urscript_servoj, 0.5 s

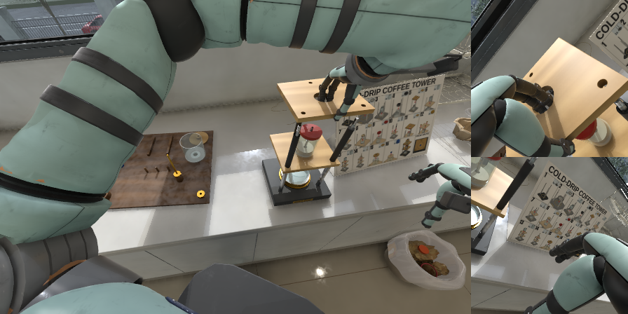R joints 64 84 -44 143 95 -100 107, 398 -227 1053, 0 0 -100, 100 0 0, 81, tips 13 -10 103, 18 89 104, 3 90 105. L joints 119 27 -84 83 122 -120 149, 512 -32 1134, -1 -1 -100, -87 -50 1, 39, tips 13 -13 104, 21 -64 105, 5 -64 105. Torso joints 260. Base. Head 22 45. Camera 124 29 1382, 58 27 -77, 37 -93 -4
servoj([1.1257, 1.4748, -0.7739, 2.4959, 1.6661, -1.7384, 1.8665]) # right
rq_move(0) # right
set_thumb([0.013, -0.010, 0.103]) # right
set_index([0.018, 0.089, 0.104]) # right
set_middle([0.003, 0.090, 0.105]) # right
servoj([2.0812, 0.4695, -1.4646, 1.4483, 2.1265, -2.0963, 2.6037]) # left
rq_move(132) # left
set_thumb([0.013, -0.013, 0.104]) # left
set_index([0.021, -0.064, 0.105]) # left
set_middle([0.005, -0.064, 0.105]) # left
set_torso([0.260])
set_base([0.000, 0.000, 0.0000])
set_head([0.3857, 0.7806])

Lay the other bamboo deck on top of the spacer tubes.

servoj([2.0793, 0.4597, -1.4927, 1.4888, 2.0991, -2.0877, 2.6469]) # left
rq_move(179) # left
set_thumb([0.015, -0.039, 0.097]) # left
set_index([0.019, -0.049, 0.102]) # left
set_middle([0.004, -0.052, 0.101]) # left
set_base([0.000, 0.000, -0.0002])
